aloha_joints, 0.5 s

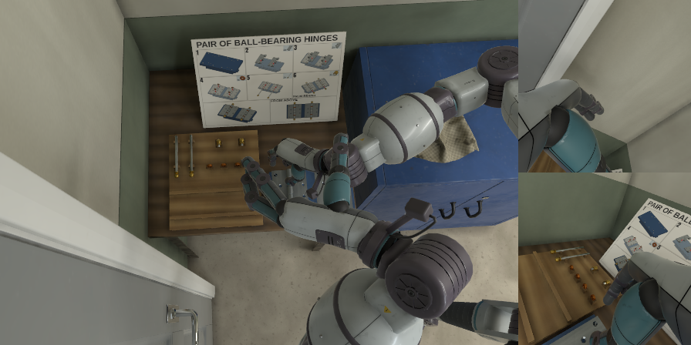R joints 49 60 -56 117 22 -73 95, 656 -299 118, 20 18 -96, 84 -55 7, 28, tips 22 24 153, 22 91 154, 9 54 93. L joints 80 0 -32 121 20 -111 116, 616 -146 707, 43 -82 -37, -85 -51 14, 119, tips 21 14 152, 30 -130 154, 6 -130 154. Torso joints 550. Base. Camera 602 88 1385, 8 -27 -96, -96 -29 0
[1.401, 0.001, -0.558, 2.109, 0.356, -1.934, 2.027, 1.00, 0.021, 0.014, 0.152, 0.030, -0.130, 0.154, 0.006, -0.130, 0.154, 0.853, 1.048, -0.985, 2.050, 0.380, -1.267, 1.659, 0.24, 0.022, 0.024, 0.153, 0.022, 0.091, 0.154, 0.009, 0.054, 0.093, 0.550, 0.000, 0.000, 0.000]

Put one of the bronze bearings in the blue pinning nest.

[1.400, 0.002, -0.557, 2.109, 0.357, -1.933, 2.026, 1.00, 0.021, 0.013, 0.152, 0.030, -0.130, 0.154, 0.006, -0.130, 0.154, 1.059, 1.057, -1.110, 1.746, 0.851, -0.832, 0.792, 0.11, 0.021, 0.035, 0.153, 0.023, 0.081, 0.154, 0.009, 0.054, 0.092, 0.550, 0.000, 0.000, 0.000]
